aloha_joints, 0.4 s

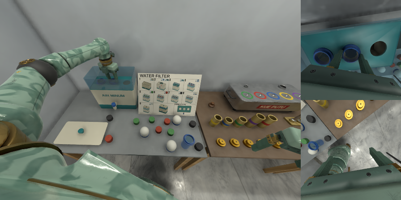R joints 93 72 -88 124 -126 110 -163, 385 -318 270, 0 0 -100, 0 -100 0, 110. L joints 84 58 -78 64 117 -106 41, 542 488 228, 1 -1 -100, 3 -100 1, 49. Torso joints 345. Base. Head 24 48. Camera 136 32 640, 61 27 -74, 41 -91 0
[1.462, 1.006, -1.359, 1.119, 2.045, -1.845, 0.711, 0.44, 1.630, 1.252, -1.528, 2.170, -2.208, 1.914, -2.841, 1.00, 0.345, 0.000, 0.000, 0.000, 0.417, 0.837]

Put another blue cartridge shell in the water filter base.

[1.452, 1.002, -1.357, 1.111, 2.036, -1.831, 0.700, 0.36, 1.630, 1.251, -1.528, 2.170, -2.208, 1.914, -2.840, 1.00, 0.345, 0.000, 0.000, 0.000, 0.417, 0.837]
